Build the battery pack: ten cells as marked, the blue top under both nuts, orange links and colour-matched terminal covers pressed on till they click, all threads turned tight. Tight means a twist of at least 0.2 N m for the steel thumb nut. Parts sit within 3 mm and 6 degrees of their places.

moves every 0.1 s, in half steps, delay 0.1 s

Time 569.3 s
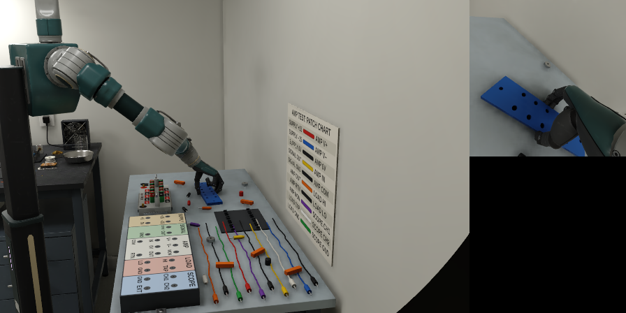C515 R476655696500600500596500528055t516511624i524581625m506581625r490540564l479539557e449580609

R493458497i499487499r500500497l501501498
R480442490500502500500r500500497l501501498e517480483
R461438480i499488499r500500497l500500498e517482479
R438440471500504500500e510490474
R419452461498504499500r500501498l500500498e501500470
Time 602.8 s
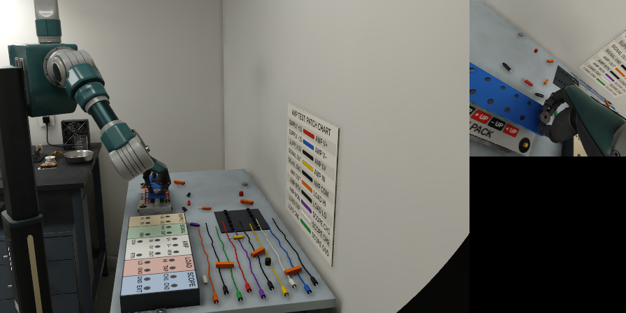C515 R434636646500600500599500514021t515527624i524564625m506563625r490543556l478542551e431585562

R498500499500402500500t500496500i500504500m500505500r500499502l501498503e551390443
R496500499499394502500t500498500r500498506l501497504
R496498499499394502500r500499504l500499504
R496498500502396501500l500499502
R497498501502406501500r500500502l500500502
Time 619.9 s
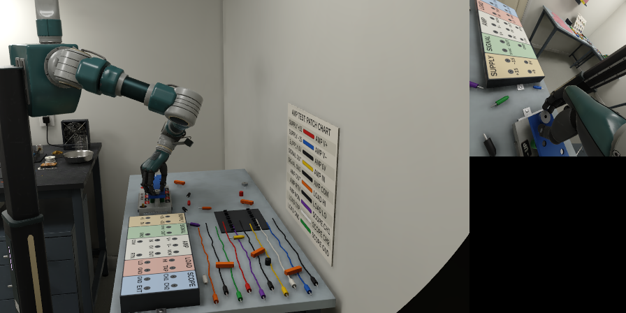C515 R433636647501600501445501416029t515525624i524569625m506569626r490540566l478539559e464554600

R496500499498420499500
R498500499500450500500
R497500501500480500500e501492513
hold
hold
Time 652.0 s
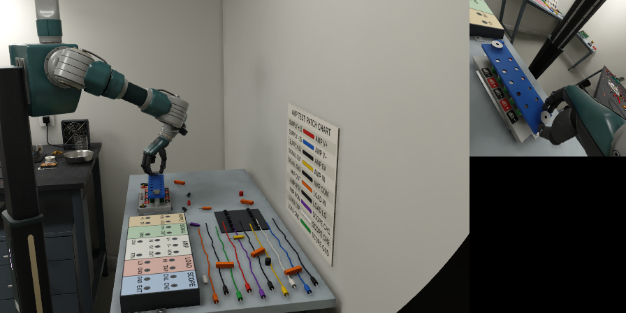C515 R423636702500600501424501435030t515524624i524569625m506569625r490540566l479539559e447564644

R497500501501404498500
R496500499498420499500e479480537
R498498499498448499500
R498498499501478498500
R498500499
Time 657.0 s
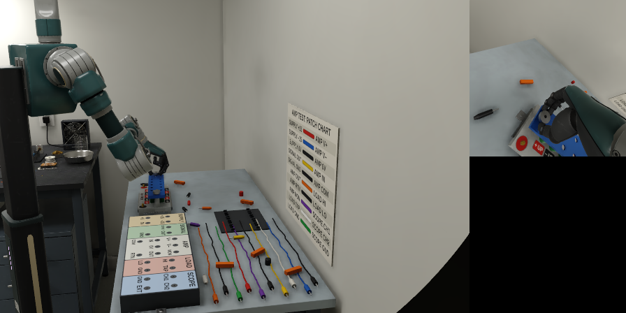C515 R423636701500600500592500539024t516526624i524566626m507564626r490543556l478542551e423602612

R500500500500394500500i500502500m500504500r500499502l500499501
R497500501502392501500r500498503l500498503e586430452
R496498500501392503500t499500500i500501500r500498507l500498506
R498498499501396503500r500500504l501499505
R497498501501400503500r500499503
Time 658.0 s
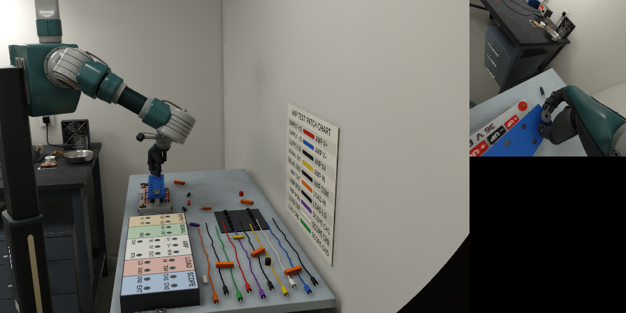C515 R424636701502600499443502582030t515524624i524569626m507569626r490541564l478539558e457569606

R497498503501398503500r500499501l501500501
R493498502501392503500
R495498502500392500500
R496498500500392500500e471484600
R496498499500392500500
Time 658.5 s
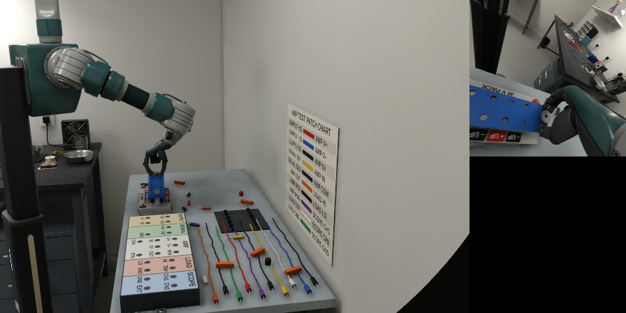C515 R424636702501600500400501506030t515524624i524569626m507569626r490540566l479539560e455567626

R496500499500392500500
R496500499499392497500e460472590
R496500500499392497500
R497498501499394497500e462470569
R496500499498406499500
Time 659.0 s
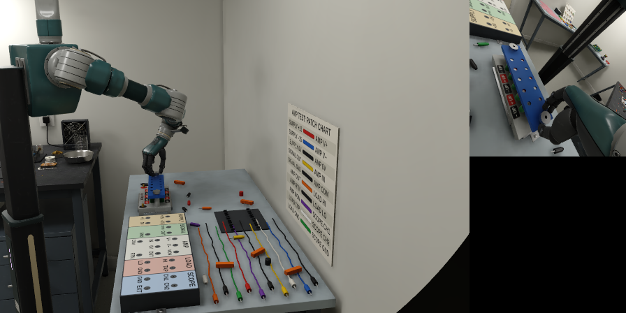C515 R423636702500600500439501421030t515524624i524569626m507569626r490540566l479539560e446561649

R498500499501422498500
R498502499500450500500
R498500499500478500500
hold
R498498499
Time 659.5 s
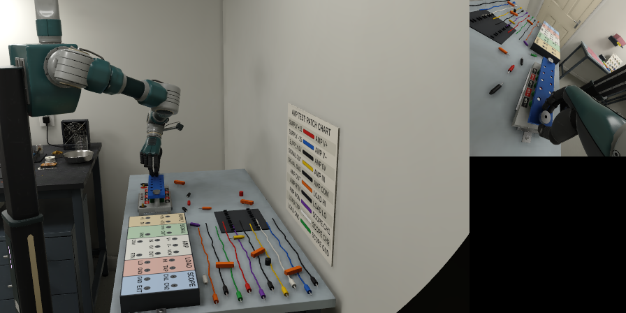C515 R423636702500600500492500400030t515524624i524569626m507569626r490540566l479539560e442557656

Rt500501500i500498500m500498500
R498498499501502498500t500505500i500494500m500494500
R496500499501504498500
R496500499501512498500t500504500i500494500m500494500
R496500499500524500500t500499500i500494500m500494500
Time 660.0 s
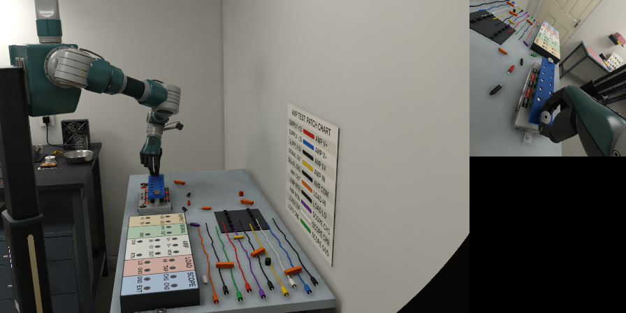C515 R423636702501600501490501401021t515527624i524564626m507564626r490540566l479539560e442557656

R498498499500550500500t500501499i500498499m500498499
R499500502500578500500t501510497i499496498m499496497r500500499l500500499e517512472
R499500502500598500500t502519495i498493497m499492496r500500497l500500497
R497498501500606500500t502521494i498491497m499489495
R498498499501608498500i498490497m499488495r500500497l501500497e539518427
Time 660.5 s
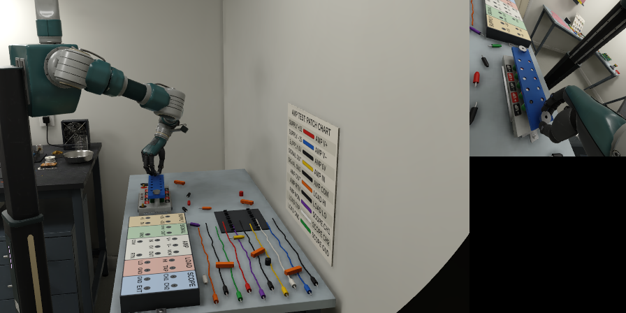C515 R424636702501600500434501425017t515530624i524562625m506563626r490540564l479539558e446560650

R498498499501608498500r500500497
R497498501502608501500l500500498
R499498502502608501500r500500497l500500498e536512404
R499500502500608500500
R499500502500608500500t501518494r500501497l500501498
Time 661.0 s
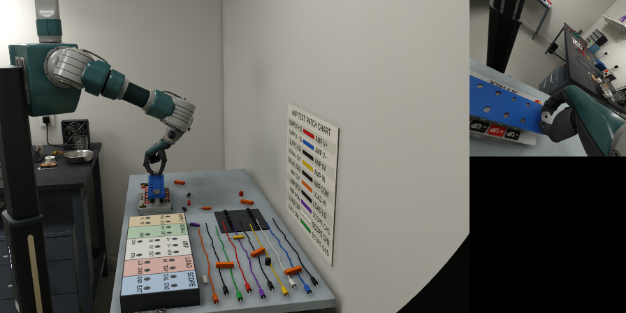C515 R424636701501600499401501513017t516531624i524562625m506563625r491540560l479540554e455565628

R500498500501604498500e522496416
R500498500501596498500
R500498500501588498500r499501499l500501498e500514440
R500498500501584498500
R498498499501584498500e467560446
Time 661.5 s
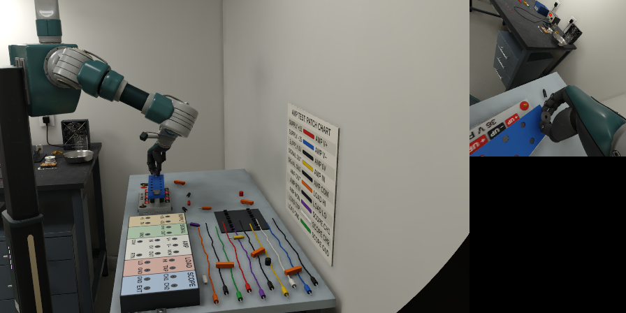C515 R424636701500600499447501585017t516531624i524562625m506563626r490541557l478541552e459566608

R500500500501590498500t500518494m500488495r500501499
R500498500500596500500e440584468
R500498500501604498500
R500498500499608497500
R500498500499610497500
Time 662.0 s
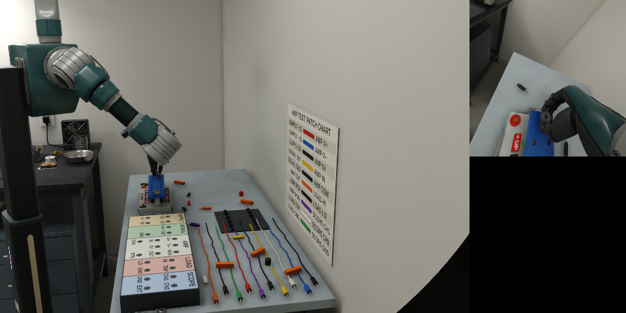C515 R423636701499600500529501596017t515531624i524562625m506563626r490542556l478541551e446585599

R500498500499610497500e417564551
R501498498499610497500
R501498498499602497500
R499498497499586497500e443524563
R497498497499560497500
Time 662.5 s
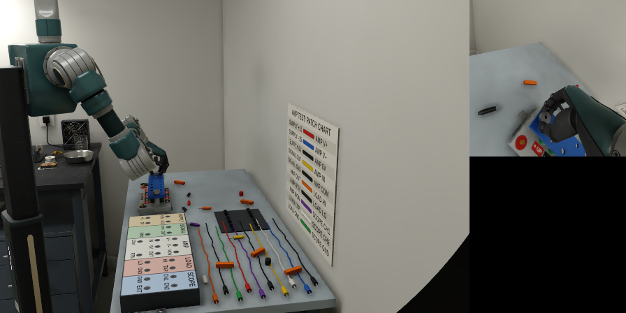C515 R423636701499600501595501532017t515530624i524561625m506563625r490542556l478541551e424601611

R499498497498528499500
hold
hold
Rt500511497i499495498m500494497
R501498498500494500500t500501500i500499500m500499500
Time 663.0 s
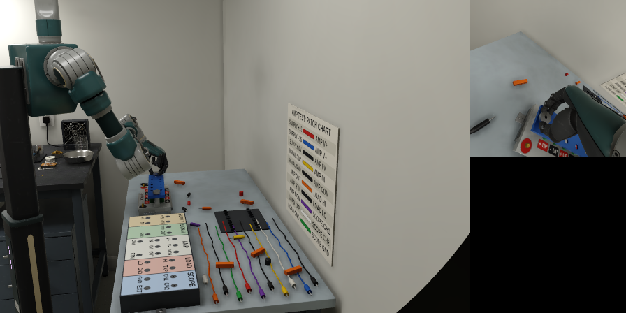C515 R423636701500600501599500513017t515530624i524561625m506562625r490542556l478541551e419603618

R501498498500484500500t500499500i500501500m500501500
R499498497500470500500t500499500i500502500m500502500e531488480
R498500499500440500500t499499500i500502500m500503500
R500502500500412500500t499499500i500503500m500503500
R500500500500396500500t499497500i500506500m500505500r500499502l500499502e587450433
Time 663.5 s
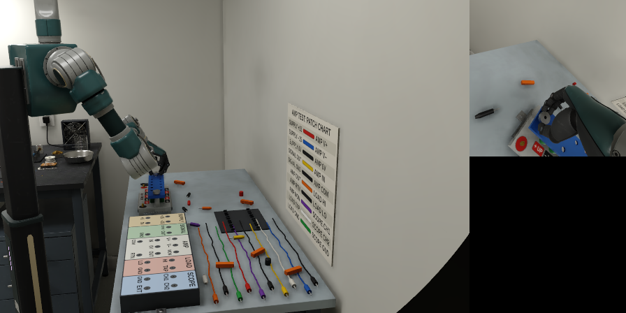C515 R424636701500600500591500542023t516526625i524563625m506565626r490542556l478541551e425601613

R498498499500390500500t499497500r500498506l500498505
R496498500499388502500m500502500r500499506l500499504
R492500499501388503500t500500499e582422468
R494498500501392503500t500501500r500500502l501500502e579416486
R494498498501396503500r500500502l500500502
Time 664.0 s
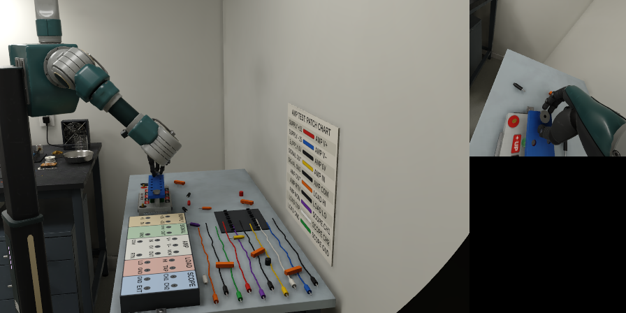C515 R424636701500600498518502598031t515524624i524569625m506569626r490541562l478540555e445585600

R496498500501404503500r500500502l500500502
R497496501503412503500r500500502l500500502
R497496501503416503500r500500502e531442542
R497498501502416501500
R497498501502412501500l501500501
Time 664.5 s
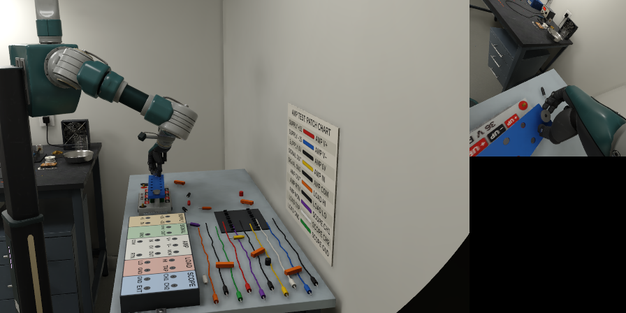C515 R424636701501600498440502580030t515524625i524569625m506569626r490540565l478540559e458567607

R496498500501404503500
R497496501501398503500l500499501
R495498502502394501500
R495498502500392500500e470488598
R496498500500392500500
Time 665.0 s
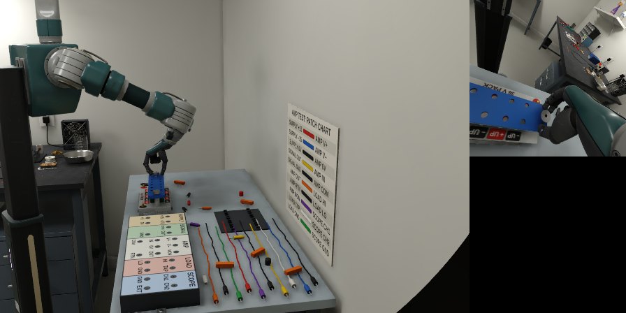C515 R424636702501600500400501504030t515524625i524569625m506569626r490540566l478539560e456566625

R498498499500392500500
R496502499501392498500e460474590
R496500499499392497500
R498500499499392497500e461470571
R498500499501400498500
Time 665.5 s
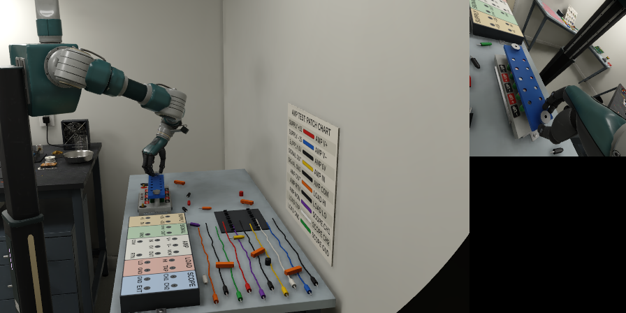C515 R423636702500600500441500419030t515524625i524569625m506569626r490540566l478539560e447560648

R500500500501416498500
R498500499501440498500
R498500499500470500500
hold
hold
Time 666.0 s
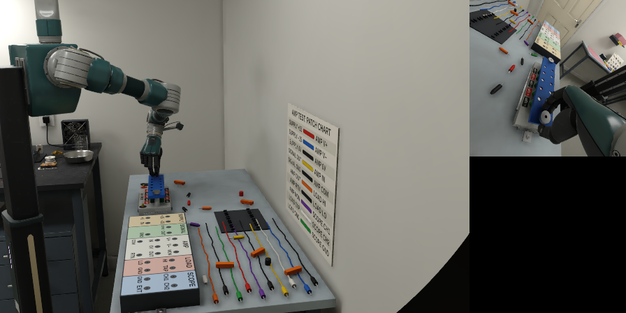C515 R423636702500600501492501400030t515524625i524569625m506569626r490540566l478539560e442557656

hold
hold
R496498499
hold
R496500499
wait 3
R496498499501502498500t500506500i500495500m500494500
R496500500499506497500
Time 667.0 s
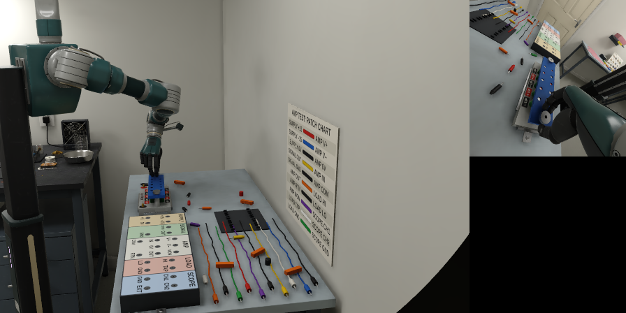C515 R423636702501600501491501400030t515524625i524569625m506569626r490540566l478539560e442557656

R497500501498516499500t500506500i500495500m500494500
R498500499500530500500t500501500i500495500m500494500e504502495
R499498497500558500500i500499500m500494500
R500498500500584500500t501507498i499497499m500498498
R500500500500602500500t502516496i499494498m500495497r500500498l501501498e531520450
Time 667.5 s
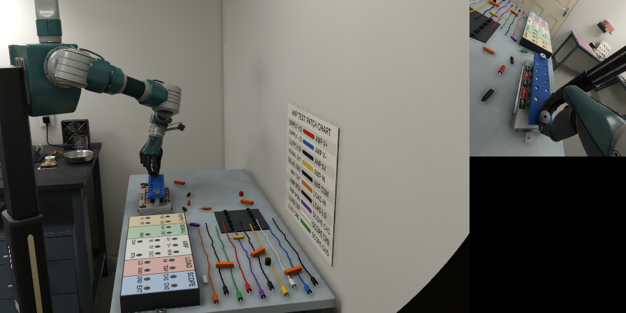C515 R423636702502600500468501405020t514528625i524564626m506561627r490540566l478539560e443558654

R501500498500608500500t503523492i498490497m500492495r500500497
R501498498500610500500t504523493m499490496r500500497l501501497
R499500497500610500500t505522492i498489496m499489495r500500497e543516412
R499498497501610498500t505522493r500500497l500500498
R499498497501608498500r500500497l500500498
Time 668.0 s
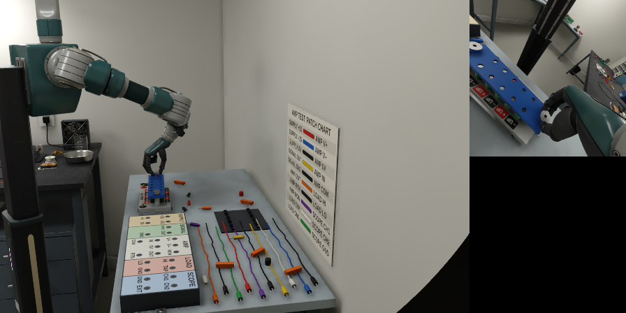C515 R423636702501600499404501471016t513531624i524563625m506561625r490540563l479540557e452563637

R499498497502608501500r500500497l500500498e531504405
R499498497502608501500
R499500497501600498500t506522493r500501497l500501498
R497500497501590498500
R494498498502582501500e501514444
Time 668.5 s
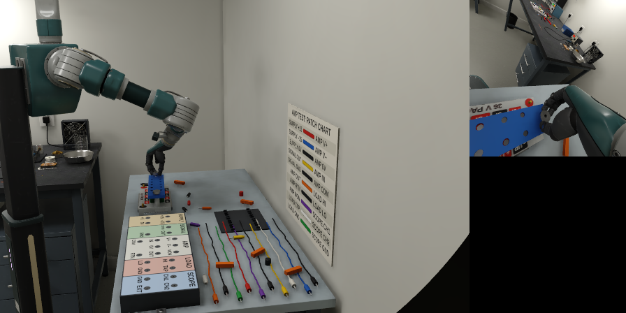C515 R424636702501600498421502562016t514532624i524564625m506562625r490541559l479540554e460563614

R494498498502578501500t504521492i498487496r499501499l500501498e486536447
R493498497501580498500e465568447
R492498499501588498500e450584452
R494498500501596498500r500501499
R496498500501604498500
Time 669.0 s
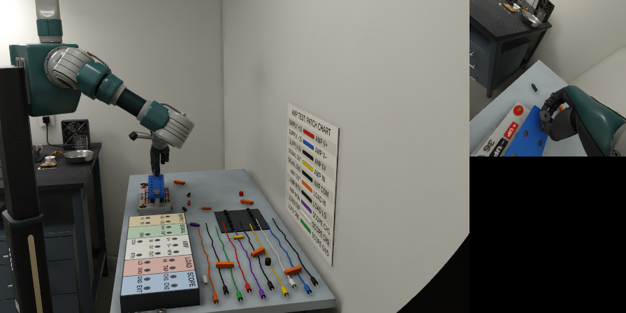C515 R424636701500600499485501599016t515532624i524564625m506561625r490542557l478542551e454575601

R497498503501608498500
R497498503501610498500e420576533
R497496503499612497500
R497496503499612497500t503522492i498489496m500491496
R497496501499602497500e418544566
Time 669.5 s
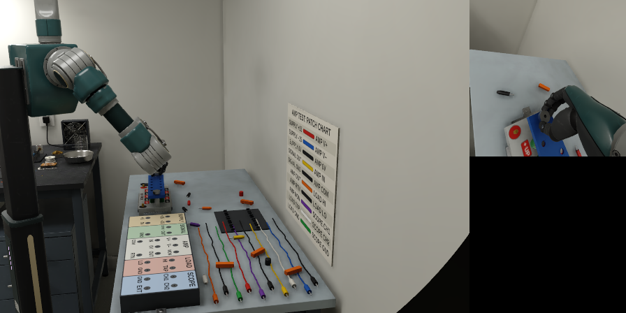C515 R424637701499600500572501569016t515530624i524563625m506560625r490543556l478542551e435595605

R496496500499584497500e445522564
R496496500499558497500
R497496501499528497500
hold
hold
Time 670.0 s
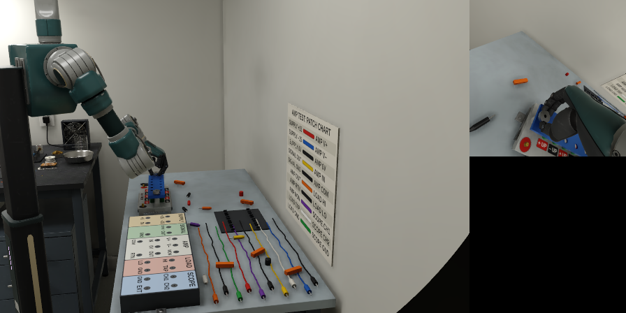C515 R423637701499600500599501513016t515531624i523563625m506560625r490543556l478542551e421602618

R497498503501498498500t502517495i499492498m500493497
R499498504501494498500t501506498i500497499m500498499
R499498504500484500500t500499500i500501500m500501500
R499498504500470500500t500499500i500501500m500501500e528488483
R499498504500442500500t500499500i500502500m500502500
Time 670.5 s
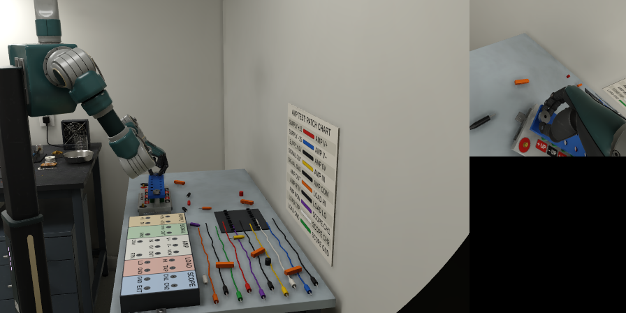C515 R423636701500600500598500520020t514528624i523564625m506562625r490543556l478542551e422601617

R497498501500414500500t500499500i500503500m500502500e572464442
R498498499500398500500t500496500i500505500m500506500r500499501l500499501
R498500499500394500500i500503500m500506499r500497503l500500503e586438439
R496500499500392500500t500498499m500504500r500498506l500499504
R496500499499392502500l501497504
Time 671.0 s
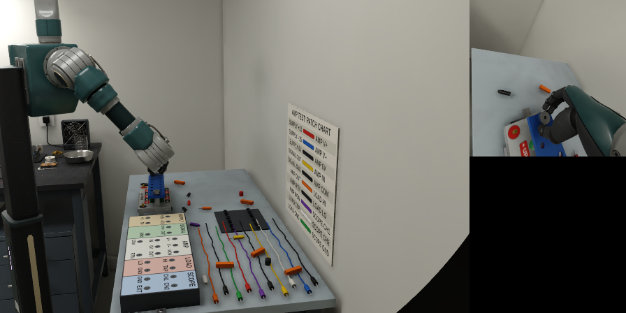C515 R424636702501600499553500585030t514524625i524569625m506568625r490540558l478541553e439591604

R496498500501394503500t501501500r500500503l501498505
R496498499501400503500r500500502
R496500499501408503500r500500502
R500500500499416502500r500500502l500500502
R499498502499420502500r500500502e532436549
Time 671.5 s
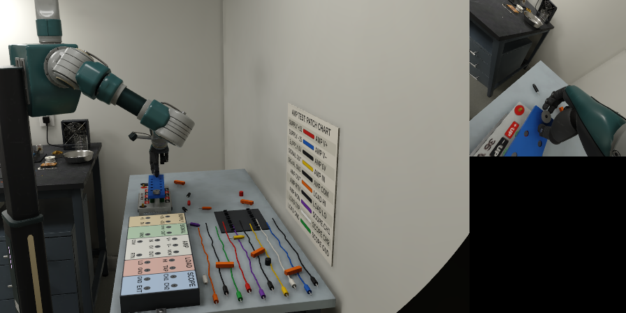C515 R424637701501600499467501594029t515525624i524569625m506569625r490540564l479539559e456572603

R499498502500422500500r500500502
R499498504502420501500
R496500500499412502500
R494498500499404502500
R493498502500396500500e476500587
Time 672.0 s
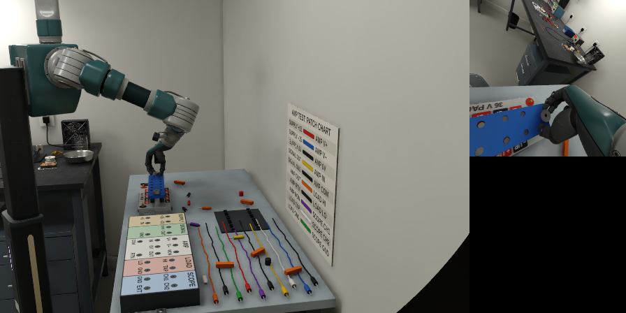C515 R424636702501600499411502546029t515525624i524569625m506569625r490540566l478539560e459563616

R495500502500392500500
R496500500500390500500
R496500499498392499500e460484596
R496498499499392497500
R496498499499390497500e455474586
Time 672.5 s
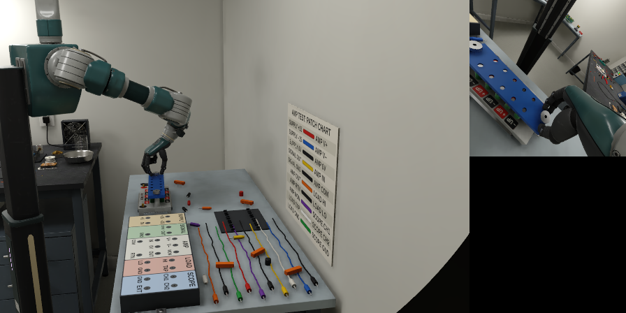C515 R423636702501600500411501454029t515525624i524569625m506569625r490540566l478539560e452562639

R496500499498390499500e455474575
R498500499499394497500
R498502499501410498500e472480543
R500500500501432498500
R500500500498462499500
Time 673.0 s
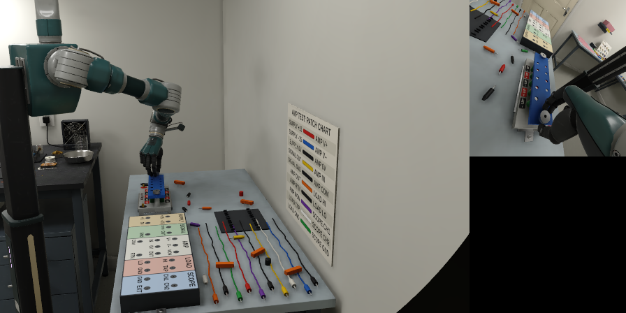C515 R423636702501600501481501402029t515525624i524569625m506569625r490540566l478539560e443556656

R498500499
hold
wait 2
Rt500501500
R498498499502502501500t500505500i500496500m500495500
R499498497502506501500
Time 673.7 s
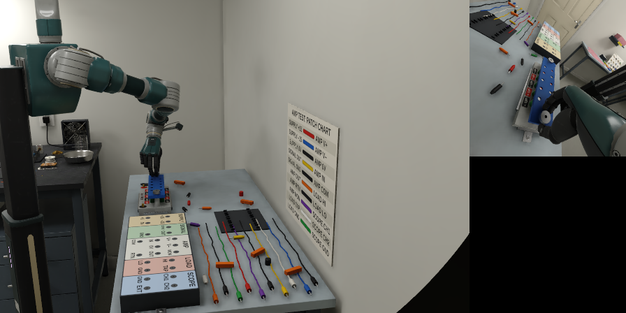C515 R423636702501600500492500400029t515525624i524569625m506569625r490540566l478539560e442555658

R499500497502516501500t500505500i500496500m500495500
R496500499500530500500t499500500i500496500m500495500
R496500499501558498500i500496500m500495500
R498500499501586498500i500498500m500500499e524512466
R500500500500604500500t501510498i499498499m500497498r500500499l501500499
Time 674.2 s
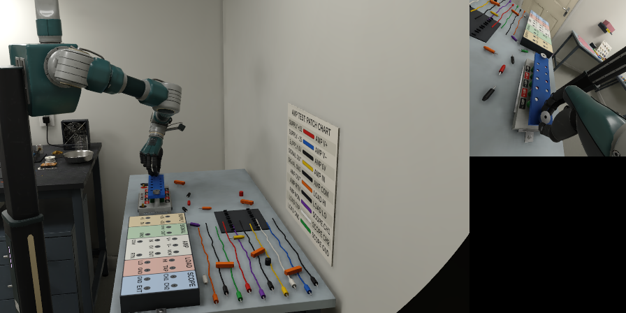C515 R423636702502600501468502405021t514527625i524563625m506563626r490540566l478539560e444557655

R499498502500608500500t503519495i499494498m500494497r500500497l501500497
R498498499502610501500t504523493i498491497m500490496e543518423
R498498499502610501500i499490497m499489496r500500497l501500497
R498498499502610501500i498489496m499489496r500500497l501500497
R498498499500610500500e537506405
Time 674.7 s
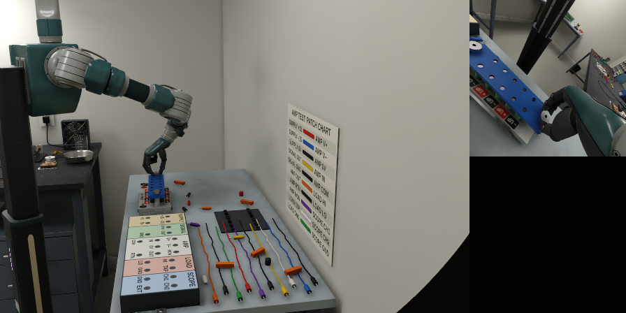C515 R424636702502600500404502472017t514531624i524563625m506563625r490540563l479539557e453561637

R498500499500610500500r500500497l500500498
R500498500501608498500r500501497l500500498
R498498499503598499500e521486431
R498500499503586499500r500501498l500501498e513490445
R496498499501578498500e501514449
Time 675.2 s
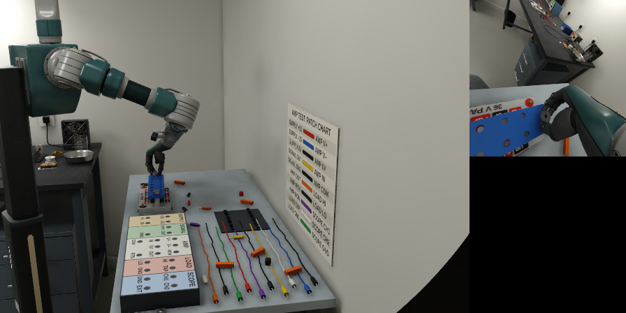C515 R424636702502600499423502563017t515531624i523564625m506562625r490540558l479539553e461561615

R496498499501576498500t503519493m500490496r500501498
R494498498500580500500t502515495i499491497m500493497l500501499e471564448
R496498499500584500500t502517495i499490497m500492497r499501499
R496498499501594498500t502520494i499489497m500490496r499502499l500501499
R497498503501602498500t503520493i498488496
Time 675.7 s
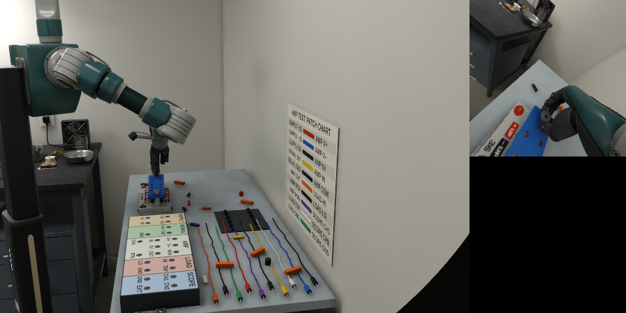C515 R424637701500600498484502599017t515531624i524564625m506562625r490541556l478541551e456572602

R497498503501610498500
R497498503501612498500
R497498501501612498500
R497498501499612497500e419560565
R497498501498602499500
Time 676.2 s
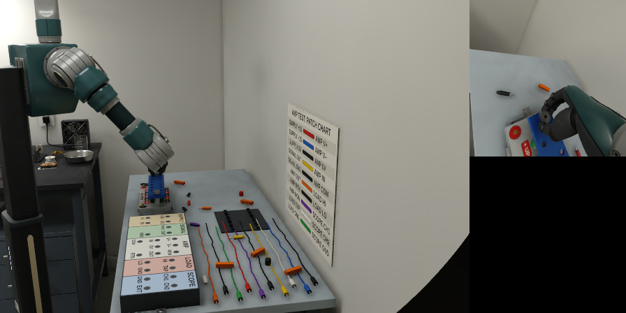C515 R424637701499600500572501570017t515530624i524563625m507561625r490543556l478541551e437593606

R497496501498584499500e438528564
R496496500498558499500t503522492i499490497m499492496e464512548
R496498500499528497500
hold
R497496501
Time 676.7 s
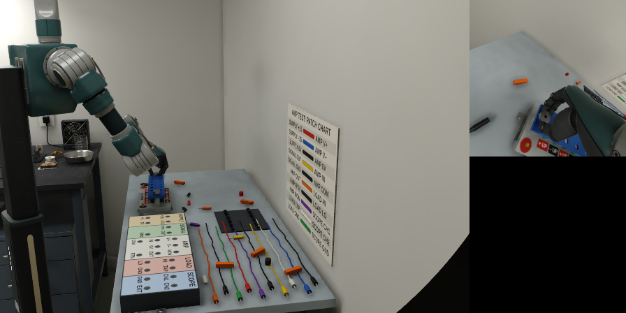C515 R423637701499600500599501513017t515530624i524562625m506561625r490543556l478541551e424600619

hold
Rt501511497i499495498m500496498
R497498501500496500500t500501500i499500500m500499500
R498498499500490500500t500499500i500501500m500501500
R496498499500480500500t500499500i500502500m500502500
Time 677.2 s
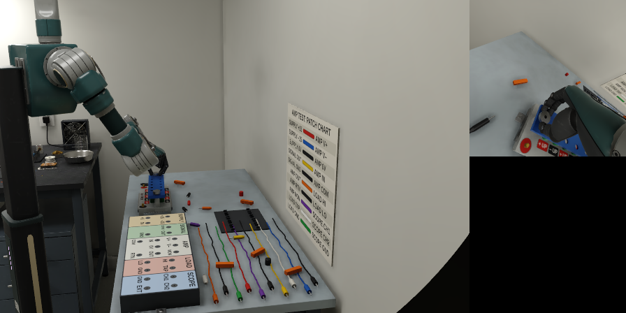C515 R423637701500600500599500514019t515528625i524563625m506562625r490543556l478541551e424600619

R496500500500456500500t500499500i500502500m500503500
R497500501500426500500t500498500i500503500m500503500e561468453
R497500501500404500500t500497500i500504500m500506500r500499504l500500502
R498500499500394500500l500499503
R498500499500390500500m500503500r500498507l501498506e581430446
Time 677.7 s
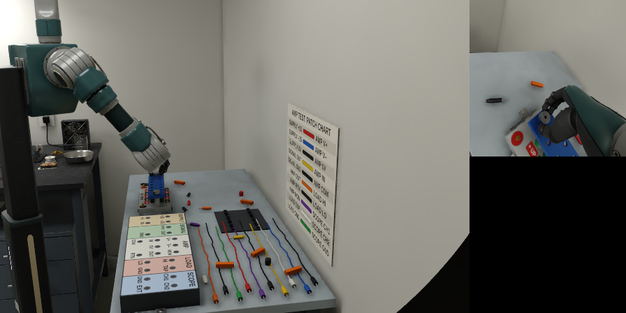C515 R424637701500600499575500566027t515525625i524568625m506567625r490542558l478541552e436594609

R496498500500390500500l501499503
R496498500499392502500r500501503
R496498500499396502500r500500502l500500502
R498498499501404503500r500500502e558410521
R497498501501414503500
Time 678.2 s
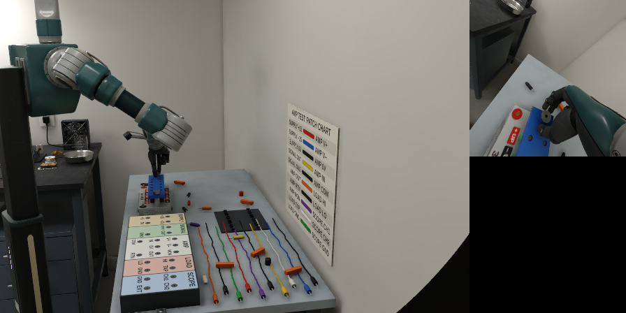C515 R424637701502600498488502599029t515525624i524569625m506569625r490541564l478540557e454575602

R501498503502422501500r500499501l500500502
R499498502500424500500r500499501
R499498502500426500500l501500501
R497498503499418502500
R495500502499408502500
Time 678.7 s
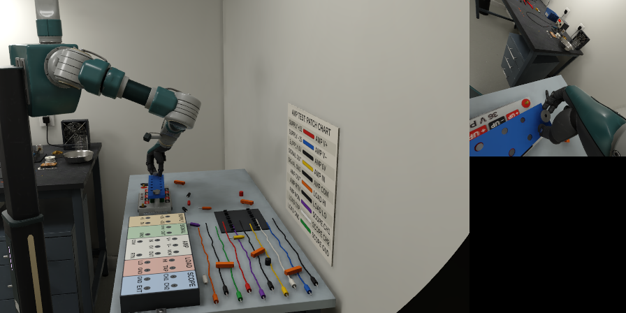C515 R424636701502600499427502568030t515525625i524569625m506569625r490540566l479540559e461560612

R493498502499400502500
R494498500500394500500
R496498500500390500500
R496500500500390500500e461488599
R496500499500390500500
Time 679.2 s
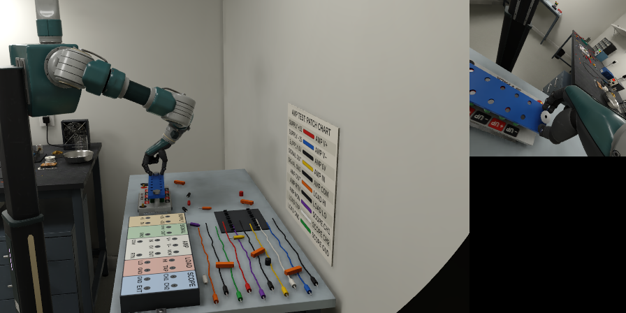C515 R423636702501600500402501482030t515525625i524569625m506569625r490540566l479540559e455562631

R498500499501390498500
R498500499499390497500e455482577
R498500499499390497500
R498500499499400497500
R498500499501416498500e477480536
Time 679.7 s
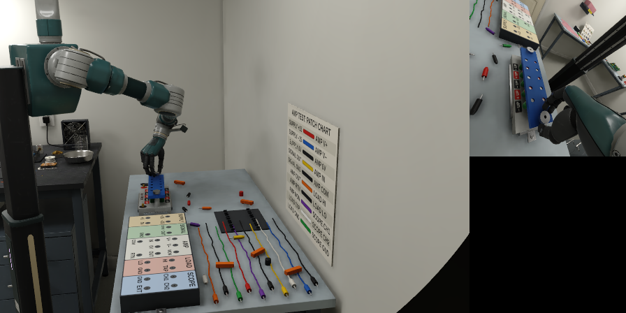C515 R423636702500600501461501408030t515525625i524569625m506569625r490540566l479540559e445558652

R498500499501446498500
R500500500501476498500
hold
hold
Rt500501500
R498500499498502499500t500506500i500496500m500495500
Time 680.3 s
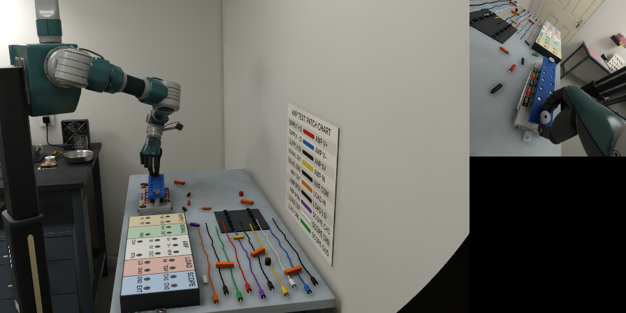C515 R423636702501600502492502400030t515525625i524569625m506569625r490540566l479540559e442555657

R499500497498506499500
R498500499498516499500t500505500i500495500m500495500
R498500499501530498500t500500499i500495500m500495500
R499500497501560498500i500495500m500498500
R499500497500586500500t500502500i499500500m500499500e523516464
